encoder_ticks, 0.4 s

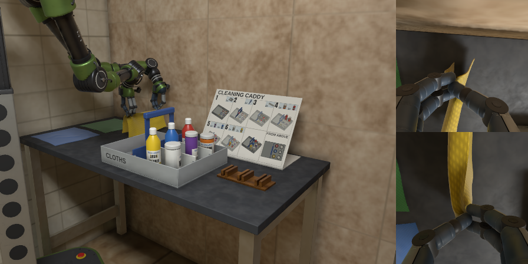R joints -39 20 77 37 -83 110, 454 170 125, 0 0 -100, 33 -94 0, 0, tips 0 5 141, 12 14 146, -12 11 142. L joints 7 28 65 39 -84 102, 656 219 124, 0 0 -100, 33 -94 0, 0, tips 0 -10 139, 12 -17 145, -12 -14 144. Torso joints 778. Base. Camera -113 -1447 489, 50 82 -26, 85 -52 0
1600,2280,2927,2474,1099,3302,0,0,5,141,12,14,146,-12,11,142,2123,2366,2792,2491,1089,3209,0,0,-10,139,12,-17,145,-12,-14,144,778,0,0,2048

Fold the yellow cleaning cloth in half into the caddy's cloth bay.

1600,2281,2932,2473,1094,3305,0,0,22,129,12,-7,137,-12,3,139,2124,2365,2800,2490,1083,3213,0,0,-22,130,12,-1,139,-12,1,138,798,0,0,2048
